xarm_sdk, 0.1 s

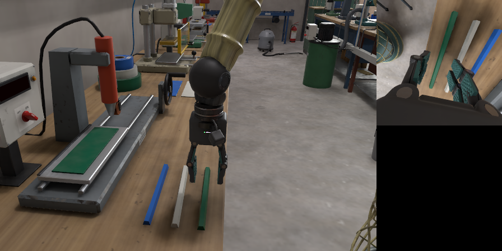R 773 -353 923, 0 0 -100, 72 -70 -1, 52. Camera 1197 120 1327, -56 -72 -41, -79 61 1
arm.set_servo_cartesian([773.0, -353.1, 923.2, -179.7, 0.0, 46.0])
arm.set_gripper_position(394)

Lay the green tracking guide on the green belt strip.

arm.set_servo_cartesian([773.4, -354.9, 913.8, -179.7, 0.0, 45.9])
arm.set_gripper_position(257)
